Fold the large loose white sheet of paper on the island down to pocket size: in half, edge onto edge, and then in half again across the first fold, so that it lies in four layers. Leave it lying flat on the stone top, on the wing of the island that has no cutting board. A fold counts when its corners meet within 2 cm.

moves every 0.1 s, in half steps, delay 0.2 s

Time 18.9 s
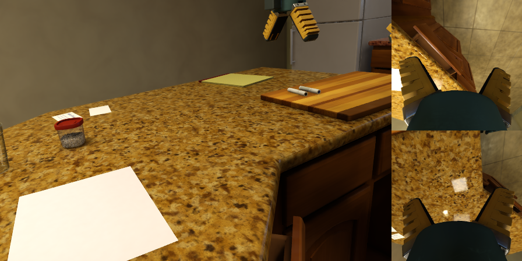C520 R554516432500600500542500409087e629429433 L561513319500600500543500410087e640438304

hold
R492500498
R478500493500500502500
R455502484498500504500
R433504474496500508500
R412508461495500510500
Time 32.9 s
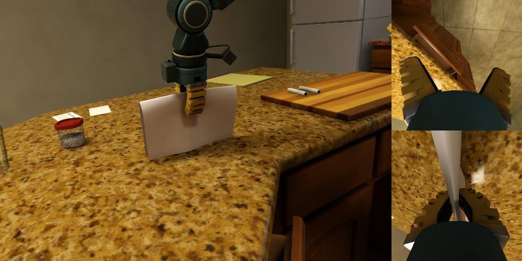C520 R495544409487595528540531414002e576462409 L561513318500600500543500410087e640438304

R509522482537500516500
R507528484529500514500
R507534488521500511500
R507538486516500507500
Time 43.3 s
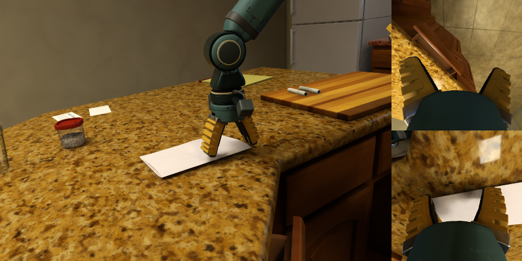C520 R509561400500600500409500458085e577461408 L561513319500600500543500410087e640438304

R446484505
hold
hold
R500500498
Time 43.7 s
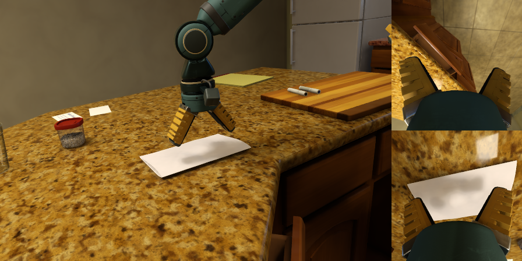C520 R499558401501600500409501458086e573468407 L561513319500600500543500410087e640438304

hold
R498506500500498500500
R498526500500494500500
R496548500500490500500
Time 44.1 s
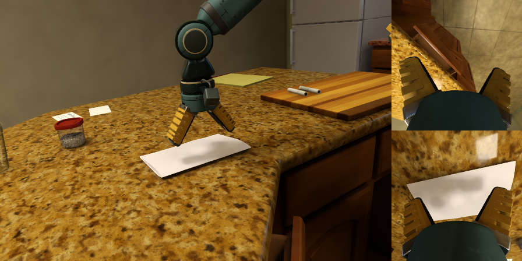C520 R499558400500600500409500458086e573468407 L561513319500600500543500410087e640438304

R496556500500492500500
R498546502500494500500
R500532500
R500522500
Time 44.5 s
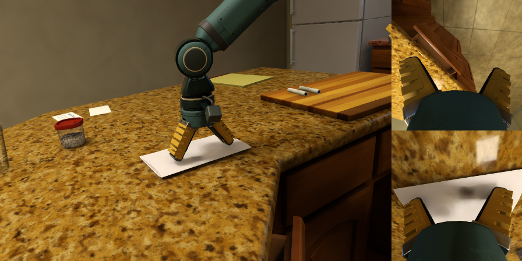C520 R499568400500600500412501453086e569474407 L561513319500600500543500410087e640438304

R498512500
R500508500
hold
R500508502500500500497
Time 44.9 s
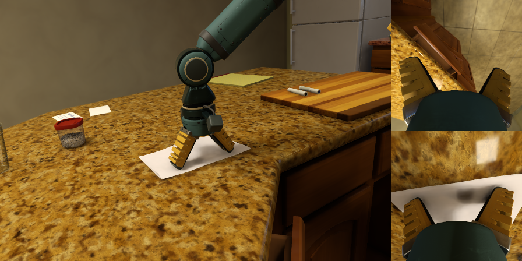C520 R498570400500600500412500452086e569475407 L561513319500600500543500410087e640438304

R500508502500500500508
hold
hold
R502508500500500500510
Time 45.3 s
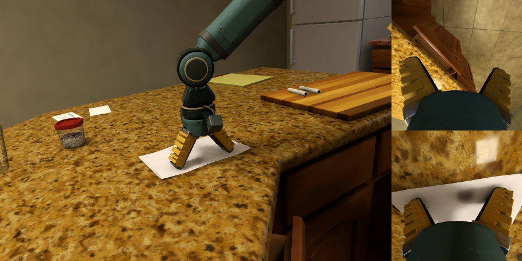C520 R498570400500600500412500452086e569475407 L561513318500600500543500410087e640438304

hold
R500506500500500500497
hold
hold
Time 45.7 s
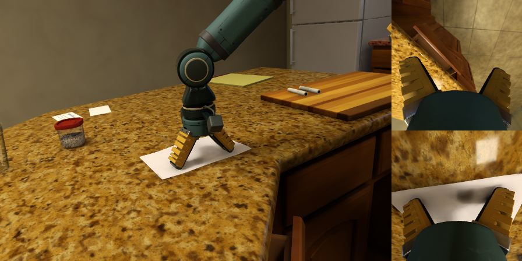C520 R498571400500600500412500452087e569475407 L561513319500600500543500410087e640438304

R502506502500502500490
hold
R502512500
hold
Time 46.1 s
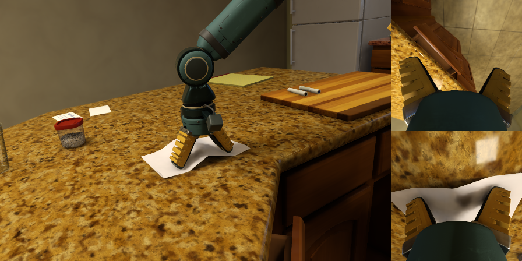C520 R499570401500600500412500453082e569475407 L561513318500600500543500410087e640438304

R500512500500500500490
R500510500
R500512500500500498490
R500510500500500500490
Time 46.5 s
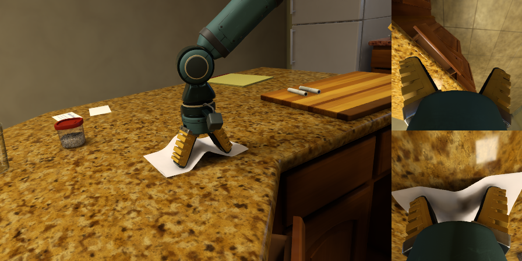C520 R499569400500600500412500452077e569475407 L561513318500600500543500410087e640438304

R502512500500500500490
R502510500
R500510500498500500493
R500508500
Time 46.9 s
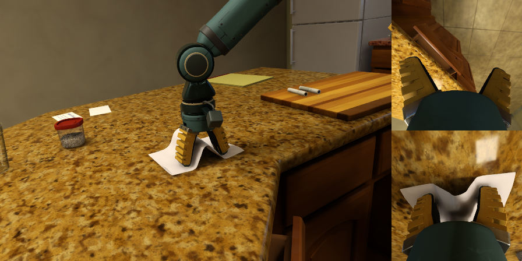C520 R499568400500600500412500452064e569474407 L561513319500600500543500410087e640438304

R500506500500500500495
R500502500
R500496500500500500491
R500492500
